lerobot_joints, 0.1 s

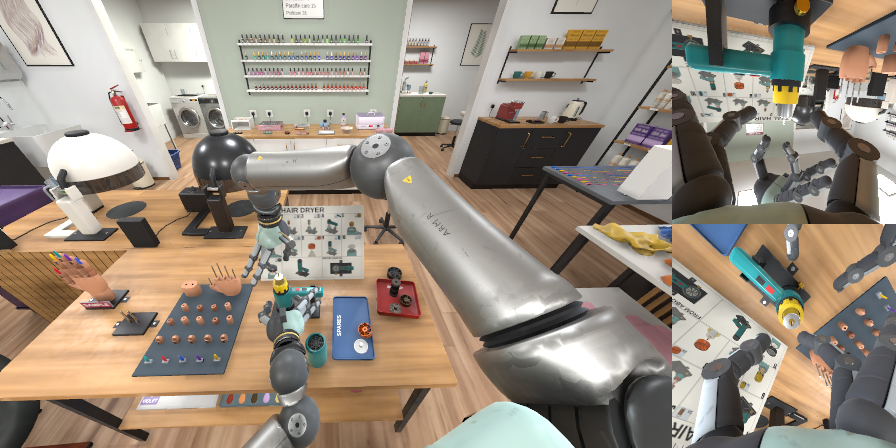R joints 108 4 -120 61 -73 29 31, 644 -71 238, -1 -1 -100, -43 90 0, 30, tips 0 -24 145, 23 102 129, 0 23 147, -23 101 131. L joints 16 7 -71 104 68 -41 -97, 557 -52 156, 93 -11 -34, 13 99 1, 61, tips 0 40 145, 23 -101 131, 0 -39 147, -23 -101 131. Torso joints 771. Base. Head -24 36. Camera 135 -35 733, 74 -32 -59, -40 -92 0
{"right_j1.pos": 107.9, "right_j2.pos": 4.3, "right_j3.pos": -120.3, "right_j4.pos": 61.4, "right_j5.pos": -73.3, "right_j6.pos": 29.2, "right_j7.pos": 30.9, "right_grip.pos": 24, "right_thumb_x.pos": 0.0, "right_thumb_y.pos": -24.4, "right_thumb_z.pos": 145.3, "right_index_x.pos": 23.0, "right_index_y.pos": 102.4, "right_index_z.pos": 129.4, "right_middle_x.pos": 0.0, "right_middle_y.pos": 23.0, "right_middle_z.pos": 146.5, "right_ring_x.pos": -23.0, "right_ring_y.pos": 100.6, "right_ring_z.pos": 131.0, "left_j1.pos": 16.4, "left_j2.pos": 6.5, "left_j3.pos": -71.1, "left_j4.pos": 104.2, "left_j5.pos": 68.4, "left_j6.pos": -41.2, "left_j7.pos": -96.5, "left_grip.pos": 49, "left_thumb_x.pos": 0.0, "left_thumb_y.pos": 40.3, "left_thumb_z.pos": 145.1, "left_index_x.pos": 23.0, "left_index_y.pos": -101.1, "left_index_z.pos": 130.6, "left_middle_x.pos": 0.0, "left_middle_y.pos": -38.9, "left_middle_z.pos": 146.9, "left_ring_x.pos": -23.0, "left_ring_y.pos": -100.8, "left_ring_z.pos": 130.8, "t1.pos": 771.2, "forward.pos": 0.0, "left.pos": 0.0, "turn_left.pos": 0.0, "pan.pos": -23.7, "tilt.pos": 36.3}

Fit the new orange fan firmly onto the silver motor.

{"right_j1.pos": 109.5, "right_j2.pos": 5.3, "right_j3.pos": -121.3, "right_j4.pos": 62.9, "right_j5.pos": -73.3, "right_j6.pos": 30.6, "right_j7.pos": 29.9, "right_grip.pos": 29, "right_thumb_x.pos": 0.0, "right_thumb_y.pos": -29.4, "right_thumb_z.pos": 145.2, "right_index_x.pos": 23.0, "right_index_y.pos": 102.9, "right_index_z.pos": 129.4, "right_middle_x.pos": 0.0, "right_middle_y.pos": 28.0, "right_middle_z.pos": 146.5, "right_ring_x.pos": -23.0, "right_ring_y.pos": 102.7, "right_ring_z.pos": 129.0, "left_j1.pos": 16.4, "left_j2.pos": 6.5, "left_j3.pos": -71.1, "left_j4.pos": 104.2, "left_j5.pos": 68.4, "left_j6.pos": -41.1, "left_j7.pos": -96.6, "left_grip.pos": 49, "left_thumb_x.pos": 0.0, "left_thumb_y.pos": 40.0, "left_thumb_z.pos": 145.1, "left_index_x.pos": 23.0, "left_index_y.pos": -103.3, "left_index_z.pos": 128.4, "left_middle_x.pos": 0.0, "left_middle_y.pos": -38.6, "left_middle_z.pos": 146.9, "left_ring_x.pos": -23.0, "left_ring_y.pos": -103.1, "left_ring_z.pos": 128.6, "t1.pos": 771.4, "forward.pos": 0.0, "left.pos": 0.0, "turn_left.pos": 0.0, "pan.pos": -23.5, "tilt.pos": 36.3}
